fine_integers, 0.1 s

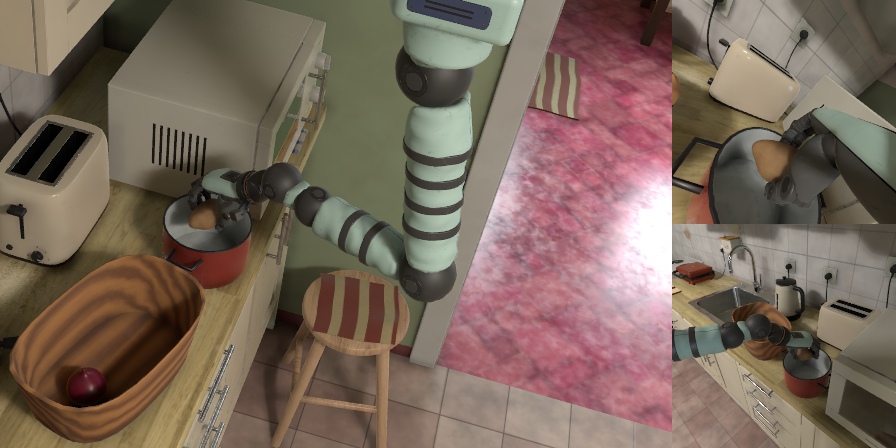R 366 -155 141, 21 -10 -97, 88 -41 23, 48, tips 16 14 124, 23 77 125, 5 78 125, -13 72 122, -33 72 110. Camera -22 1228 1460, 7 -74 -67, -96 -23 15
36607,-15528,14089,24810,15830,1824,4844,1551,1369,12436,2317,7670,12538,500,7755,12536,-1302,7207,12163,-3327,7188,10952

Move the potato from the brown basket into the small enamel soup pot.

36736,-15620,11056,25229,16104,1416,3393,1763,3481,12125,2225,6458,12344,500,7058,12340,-1314,6952,12081,-3364,7163,10952
